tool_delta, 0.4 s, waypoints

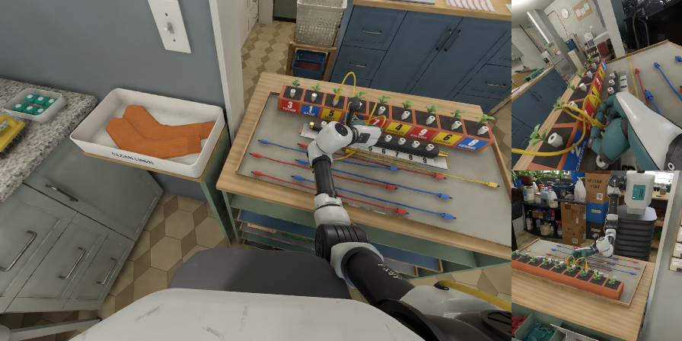R 383 556 534, 33 47 82, 92 3 -38, 2, tips 18 34 106, 20 57 107, 6 45 63, -11 44 55, -22 42 51. Base. Head 3 57. Camera 631, 0 85 53, 100 0 0

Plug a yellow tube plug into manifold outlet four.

R494500501500501500498t501510495i501492496m500500500r500500500l501500500 B500500500
